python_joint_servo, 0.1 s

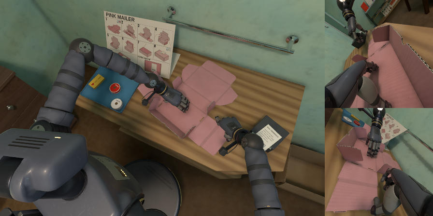R joints 62 60 -76 98 99 -43 -36, 531 -208 54, 6 10 -99, 46 88 12, 30, tips 16 16 107, 16 78 107, 6 44 74, -10 40 66, -21 39 60. L joints 102 25 -139 95 -34 11 112, 523 61 14, 16 0 -99, -11 99 -2, 96, tips 16 13 122, 21 -105 124, 4 -107 125, -13 -107 122, -28 -104 102. Torso joints 626. Base. Camera 202 -248 945, 26 35 -90, 62 -78 -12
right.servo_j([1.086, 1.039, -1.335, 1.714, 1.728, -0.753, -0.635])
right.gripper.move(0.030)
right.move_thumb(0.016, 0.016, 0.107)
right.move_index(0.016, 0.078, 0.107)
right.move_middle(0.006, 0.044, 0.074)
right.move_ring(-0.010, 0.040, 0.066)
right.move_little(-0.021, 0.039, 0.060)
left.servo_j([1.789, 0.442, -2.430, 1.659, -0.598, 0.192, 1.956])
left.gripper.move(0.096)
left.move_thumb(0.016, 0.013, 0.122)
left.move_index(0.021, -0.105, 0.124)
left.move_middle(0.004, -0.107, 0.125)
left.move_ring(-0.013, -0.107, 0.122)
left.move_little(-0.028, -0.104, 0.102)
torso.move(0.626)
base.move(0.000, 0.000, 0.000)

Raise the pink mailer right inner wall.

right.servo_j([1.020, 1.085, -1.333, 1.719, 1.772, -0.764, -0.758])
right.move_little(-0.021, 0.039, 0.059)
left.servo_j([1.728, 0.455, -2.397, 1.620, -0.607, 0.220, 1.920])
left.gripper.move(0.088)
left.move_thumb(0.014, 0.007, 0.123)
left.move_index(0.021, -0.104, 0.125)
left.move_middle(0.006, -0.103, 0.127)
left.move_ring(-0.013, -0.106, 0.122)
left.move_little(-0.028, -0.104, 0.103)
torso.move(0.625)
